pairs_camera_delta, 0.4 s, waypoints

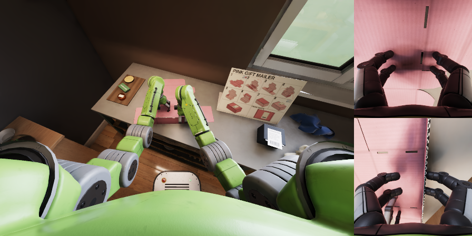R 36 -13 801, 0 41 91, 2 91 -41, 47, tips 18 -31 130, 18 32 131, -18 30 130, -18 -31 130. L -115 -68 878, 1 49 87, -100 2 -1, 80, tips 18 48 147, 18 -48 147, -18 -48 147, -18 48 147. Base. Head 0 60. Camera 742, 0 -50 -86

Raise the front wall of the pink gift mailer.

R: position x=+3 y=-14 z=+16 rotation rx=-2.0 ry=+0.5 rz=-0.1 grip=-1 thumb thumb_x=+0 thumb_y=+0 thumb_z=+0 index index_x=+0 index_y=-1 index_z=+0 middle middle_x=+0 middle_y=-5 middle_z=-2 ring ring_x=+0 ring_y=+0 ring_z=+0 | L: position x=-1 y=+15 z=+17 rotation rx=-1.1 ry=+0.0 rz=+0.3 grip=-3 thumb thumb_x=+0 thumb_y=+0 thumb_z=+1 index index_x=+0 index_y=+2 index_z=+2 middle middle_x=+0 middle_y=+1 middle_z=-1 ring ring_x=+0 ring_y=-6 ring_z=+1 | base forward=+0 left=+0 turn_left=+0.0
